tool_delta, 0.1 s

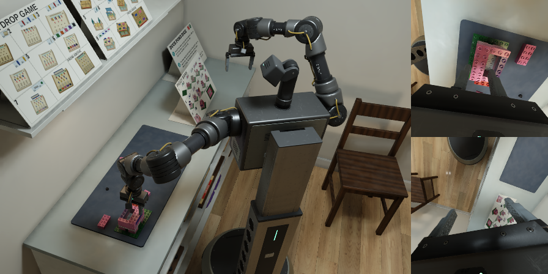R 225 968 1647, 0 100 0, -97 0 -22, 110. L -221 1352 1047, 0 100 0, -95 0 32, 40. Base. Camera 2266, 4 66 75, 100 -6 0

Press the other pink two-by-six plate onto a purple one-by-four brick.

R500500500 L482513494500500498500 B500500500
